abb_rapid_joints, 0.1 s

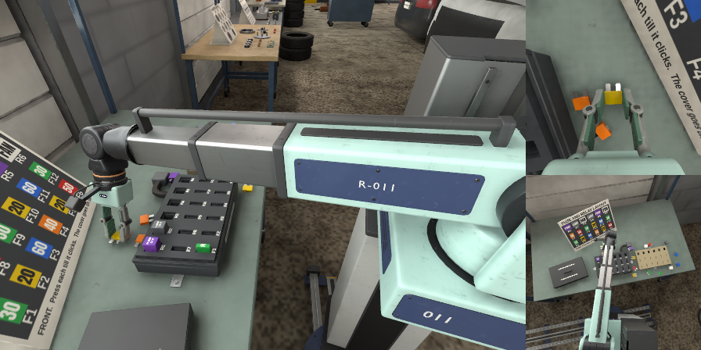R joints 93 82 130 129 18 -85 -99, 78 -707 25, 31 2 -95, 6 -100 0, 28. Torso joints 709. Base. Camera 379 -245 537, -75 -23 -62, -30 96 0
MoveAbsJ [93.4,82.2,130.1,128.7,18.1,-84.6,-98.7], vmax, fine, tool0;
g_MoveTo 28.4;
Set_torso [708.8];
Set_base [0.0,0.0,0.0];

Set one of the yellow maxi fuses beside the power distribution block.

MoveAbsJ [93.4,81.7,130.4,128.9,18.1,-84.0,-98.9], vmax, fine, tool0;
g_MoveTo 25.0;
Set_base [0.0,0.1,0.0];
